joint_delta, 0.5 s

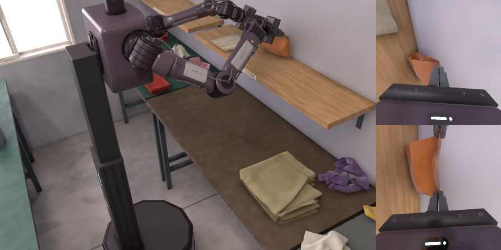R joints 53 15 -34 75 -26 -49 -38, 786 -65 505, 86 21 -47, 46 11 88, 3. L joints 60 22 -45 75 -32 -43 -23, 784 79 505, 86 -22 -47, 46 -11 88, 3. Torso joints 938. Base. Camera -275 -1292 1176, 33 73 -59, 89 -45 -7

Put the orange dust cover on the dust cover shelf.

R441531488574514487515499 L450534490572513481515499 B500500500
